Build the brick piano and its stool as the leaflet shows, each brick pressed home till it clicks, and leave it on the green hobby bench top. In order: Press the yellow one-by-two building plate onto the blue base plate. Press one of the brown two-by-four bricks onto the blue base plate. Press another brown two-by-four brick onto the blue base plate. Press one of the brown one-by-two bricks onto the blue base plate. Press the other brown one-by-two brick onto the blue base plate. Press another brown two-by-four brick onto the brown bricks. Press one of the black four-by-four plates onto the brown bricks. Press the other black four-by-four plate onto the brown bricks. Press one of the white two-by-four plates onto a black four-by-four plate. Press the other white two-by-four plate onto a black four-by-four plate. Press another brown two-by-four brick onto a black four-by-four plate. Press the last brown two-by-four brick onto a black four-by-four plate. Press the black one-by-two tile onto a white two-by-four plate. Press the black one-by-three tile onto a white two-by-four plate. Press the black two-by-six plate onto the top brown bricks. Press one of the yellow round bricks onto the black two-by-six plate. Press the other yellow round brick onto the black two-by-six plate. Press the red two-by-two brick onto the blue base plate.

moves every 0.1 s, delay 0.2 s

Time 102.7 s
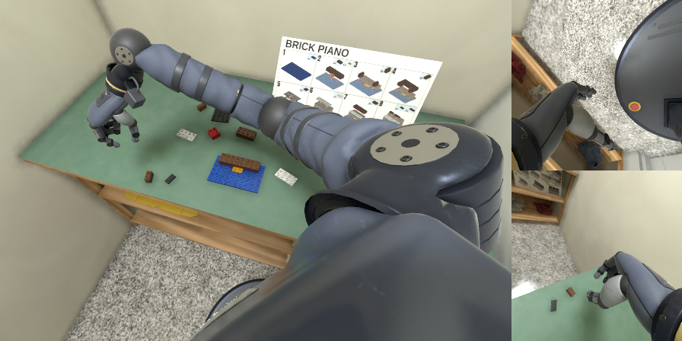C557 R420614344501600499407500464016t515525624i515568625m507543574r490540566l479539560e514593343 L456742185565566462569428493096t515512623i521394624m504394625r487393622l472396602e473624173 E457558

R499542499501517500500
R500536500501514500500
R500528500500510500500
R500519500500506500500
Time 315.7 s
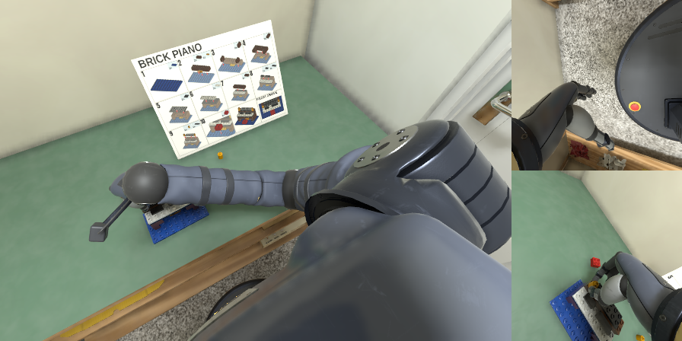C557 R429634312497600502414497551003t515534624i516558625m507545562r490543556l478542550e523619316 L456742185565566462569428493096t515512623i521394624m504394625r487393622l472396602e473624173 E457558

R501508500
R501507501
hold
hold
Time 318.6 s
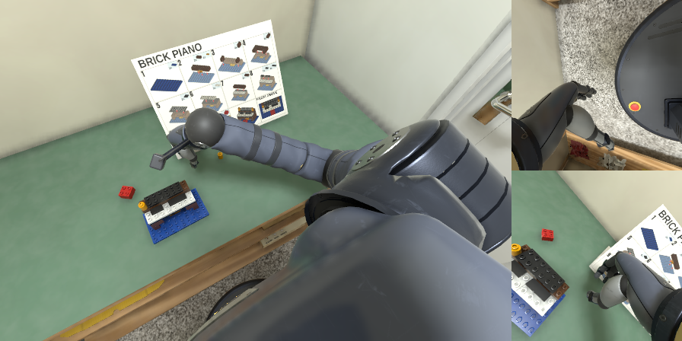C557 R457630346499600501429499570017t515525624i515569625m507543574r490540566l478539559e547614326 L456742185565566462569428493096t515512623i521394624m504394625r487393622l472396602e473624173 E457558

R527515533500507500500
R521518525500506499500
R512521515500505499500
R506520507500503500500
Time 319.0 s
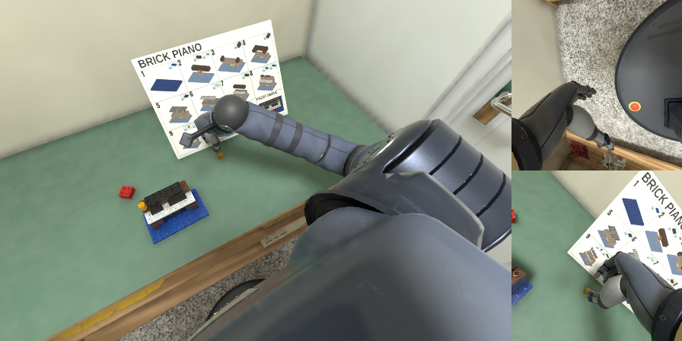C557 R469635361500600500437500577017t515525624i515569625m507543574r490540566l478539559e560610327 L456742185565566462569428493096t515512623i521394624m504394625r487393622l472396602e473624173 E457558

R501514502
R500507500
R500503500
hold
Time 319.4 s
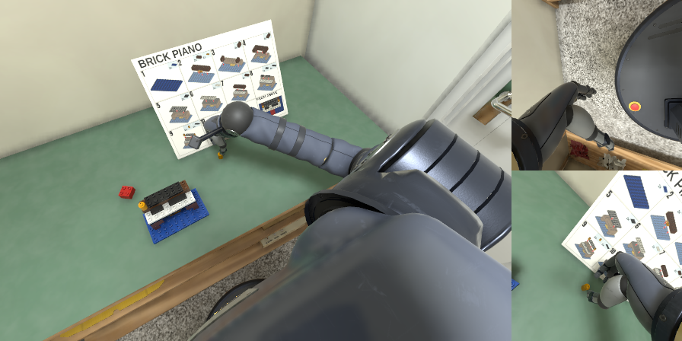C557 R471642364500600500439500579017t515525624i515569625m507543574r490540566l478539559e563611325 L456742185565566462569428493096t515512623i521394624m504394625r487393622l472396602e473624173 E457558

hold
hold
R500505500
R500511501
R500517500
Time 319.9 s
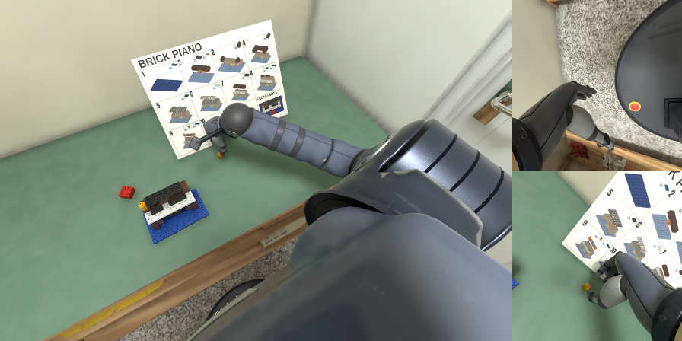C557 R471643364500600500439500579017t515525624i515569625m507543574r490540566l478539559e563611325 L456742185565566462569428493096t515512623i521394624m504394625r487393622l472396602e473624173 E457558

R500518500t500503500i500497500
R500514500t500505499
R500507499t500503500i500498500
R500503499t500504500i500496500
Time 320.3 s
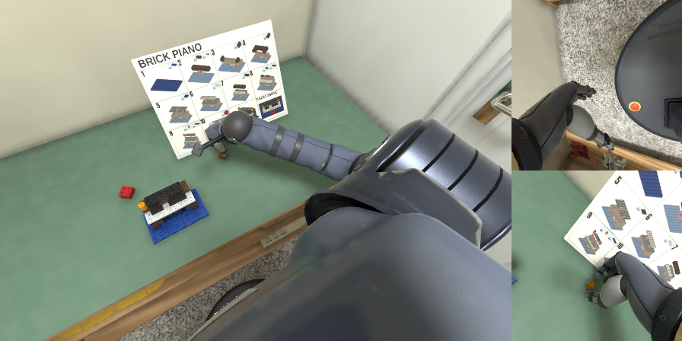C557 R471650364500600500439500579014t515526624i515568625m507543574r490540566l478539559e564612323 L456742185565566462569428493096t515512623i521394624m504394625r487393622l472396602e473624173 E457558

R500502500
Rt500503500i500496500
R500501500t500503500i500496500
Rt500503500i500496500
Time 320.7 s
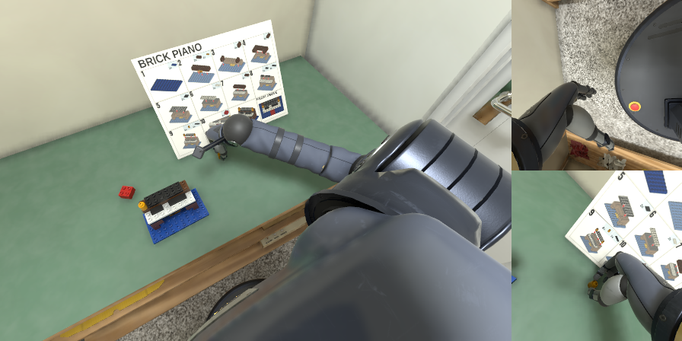C557 R471651364500600500439500579009t515530624i516564625m507543574r490540566l478539559e564613322 L456742185565566462569428493096t515512623i521394624m504394625r487393622l472396602e473624173 E457558

Rt499503500i500496500
Rt500499500i500499500
Rt500506498i501493498m499500499r500500499l501500499
R500499500t501513496i502487495m500500497r500500497l501500497
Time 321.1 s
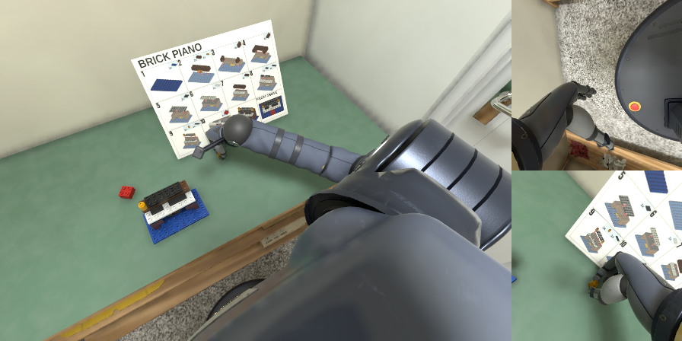C557 R471651364500600500439500579004t515533624i515561626m507543574r490540566l478539559e564613322 L456742185565566462569428493096t515512623i521394624m504394625r487393622l472396602e473624173 E457558

R500495500t502517494i503484494
R499490499500499500500m500500497r500500497l501500497
R497483494500497499500m500500497r500500497
R494477486500494499500t501511497i501490497m500500497l500500498
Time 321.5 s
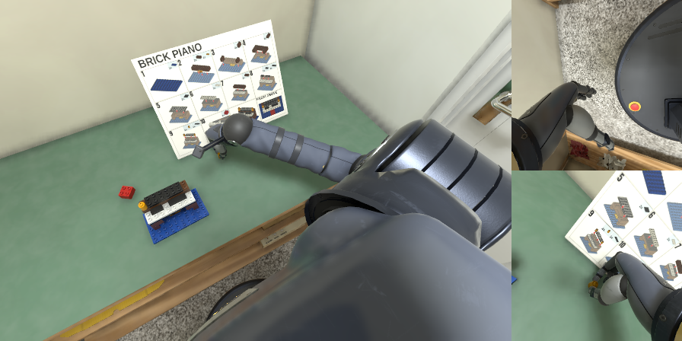C557 R471650364500600500439500579002t515534624i516559625m507543571r490540563l479539557e564613322 L456742185565566462569428493096t515512623i521394624m504394625r487393622l472396602e473624173 E457558

R488474475500491500500t501506498i500494498m500500497r500500497l500500498
R484474466499489500500m500500497l500500498
R481475461499488500500m500500497r500501498l500501498
R481477459500488500500t501509498i501492498m500500497r500501498
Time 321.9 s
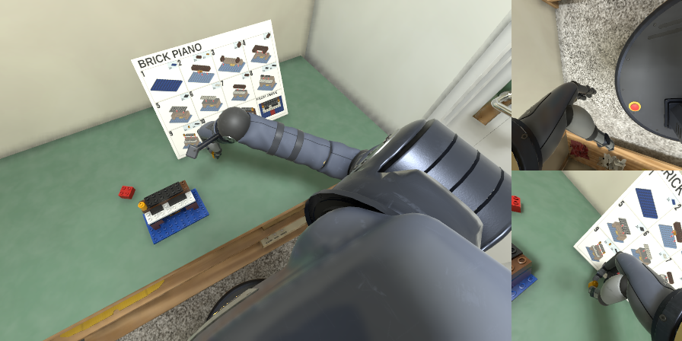C557 R468640356500600500431500573003t515534624i516560625m507544568r490540559l479539554e562612324 L456742185565566462569428493096t515512623i521394624m504394625r487393622l472396602e473624173 E457558

R481478460500489500500t501507498i501494498l500501499
R482480463499490500500t501509498i501492498m500501498r500501499l500501499e478502504
R485484468499491500500t502510497i502490496l500501499
R488491473500493500500t502512497i502488496r500501499l500501499
